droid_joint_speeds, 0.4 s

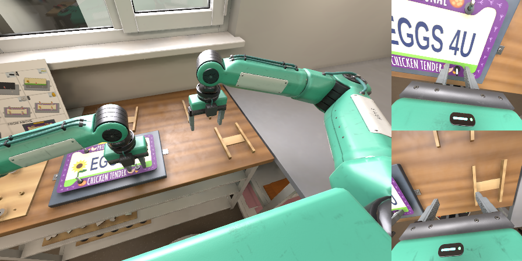R joints 83 43 -76 118 89 -100 74, 500 -168 117, 0 0 -100, 0 -100 0, 92. L joints 76 35 -82 124 80 -96 87, 443 97 43, 1 0 -100, 0 -100 0, 37. Torso joints 515. Base. Head -16 48. Camera 130 -22 524, 64 -18 -75, -28 -96 0

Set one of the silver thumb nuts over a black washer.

[0.00, 0.00, 0.00, 0.00, 0.00, 0.00, 0.00, 0.16, 0.14, 0.07, 0.16, 0.04, 0.24, -0.13, -0.03, 0.66, 0.000, 0.000, 0.000, 0.000, 0.00, 0.00]
